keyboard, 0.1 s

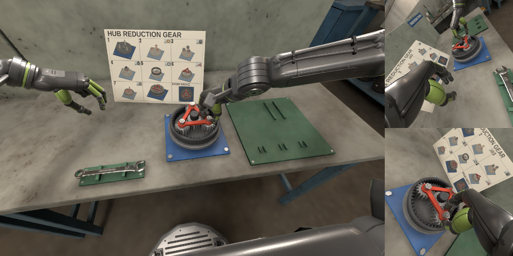R 58 379 366, 2 100 -1, -58 2 81, 26, tips 15 26 124, 23 68 125, 7 67 125, -10 40 66, -22 39 59. L -291 314 339, 16 98 8, -86 18 -48, 26, tips 15 -27 124, 23 -67 126, 6 -67 125, -10 -40 66, -21 -39 59. Base. Head -9 50. Camera 484, 0 77 64, 100 0 0

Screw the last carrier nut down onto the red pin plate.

R> a1 f1 q7
